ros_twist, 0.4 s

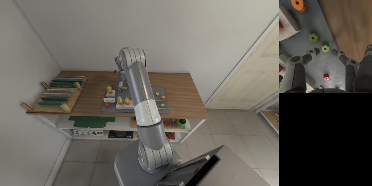R 695 -166 59, 0 0 -100, 44 -90 0, 37, tips 0 -31 176, 30 125 157, 0 29 179, -30 125 157. Base. Head -33 49. Camera 5 114 789, 55 -36 -75, -55 -84 0

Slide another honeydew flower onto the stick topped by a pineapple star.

twist: {linear: {x: 0.001, y: -0.001, z: -0.054}, angular: {x: 0.00, y: 0.00, z: -0.01}}
gripper: {position: 0.037}
thumb: {thumb_x: 0.000, thumb_y: 0.000, thumb_z: 0.000}
index: {index_x: 0.000, index_y: 0.000, index_z: 0.000}
middle: {middle_x: 0.000, middle_y: 0.000, middle_z: 0.000}
ring: {ring_x: 0.000, ring_y: 0.000, ring_z: 0.000}
cmd_vel: {linear: {x: 0.000, y: 0.000}, angular: {z: 0.000}}
head: {pan: 0.00, tilt: 0.00}
